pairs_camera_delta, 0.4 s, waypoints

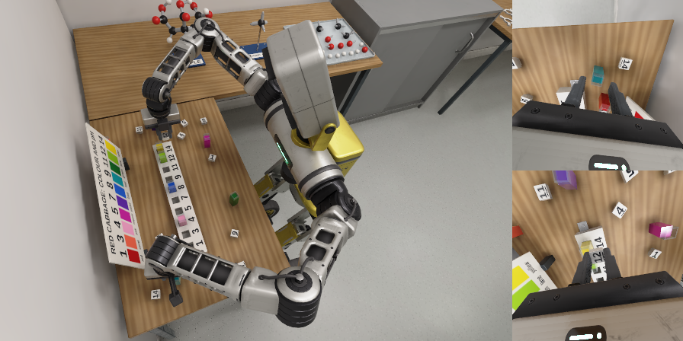R -315 -122 1030, -13 52 84, 93 -23 29, 23. L -224 286 812, -13 52 84, -98 3 -17, 42. Base. Camera 950, 13 -52 -84

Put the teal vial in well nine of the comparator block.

R: position x=-8 y=+46 z=-25 rotation rx=-0.2 ry=-1.2 rz=-2.0 grip=-10 | L: position x=+0 y=+0 z=+0 rotation rx=+0.1 ry=+0.0 rz=+0.0 | base forward=+0 left=+0 turn_left=+0.0
